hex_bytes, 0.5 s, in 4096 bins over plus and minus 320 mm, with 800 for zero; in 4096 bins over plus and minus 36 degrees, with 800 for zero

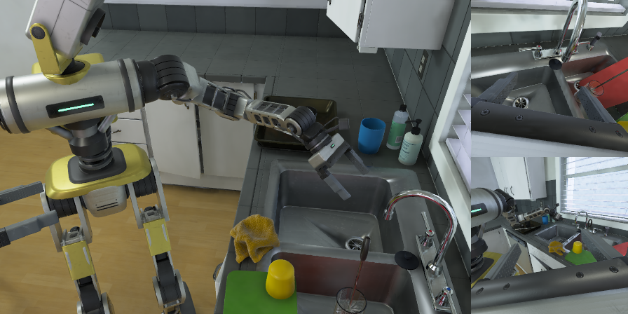R -340 458 495, 82 7 57, 57 -16 -81, 110. L 291 657 770, 65 59 -48, -60 0 -80, 110. Camera 965, -1 60 80, 100 2 0

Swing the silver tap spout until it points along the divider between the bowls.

8008008008008008000008AF7B99277737C8871B01
